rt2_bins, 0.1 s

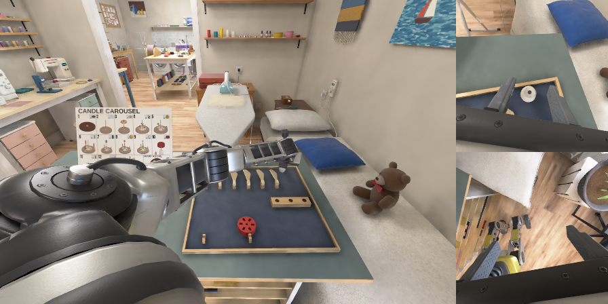R 300 -320 454, 0 0 -100, 0 -100 0, 110. L 693 391 65, 61 33 -72, 47 -88 0, 54. Base. Head 50 34. Camera 97 68 538, 53 63 -56, 77 -64 0

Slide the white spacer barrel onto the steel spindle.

0 128 128 128 128 128 128 0 128 128 120 129 129 128 159 128 128 128 128 128
